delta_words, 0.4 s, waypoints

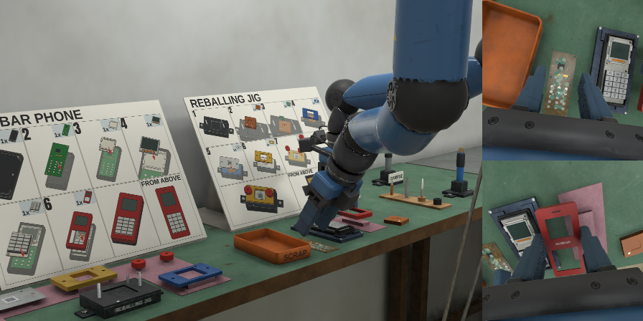R 207 359 1412, 0 100 0, 78 0 62, 47. L 134 365 1287, -36 85 38, 73 0 69, 45. Base. Camera 406, 0 18 98, 100 0 0

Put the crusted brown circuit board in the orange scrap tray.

R left 35 near 33 tipnear 1 ccw 4 tipleft 1 close 11 L right 0 B500500500
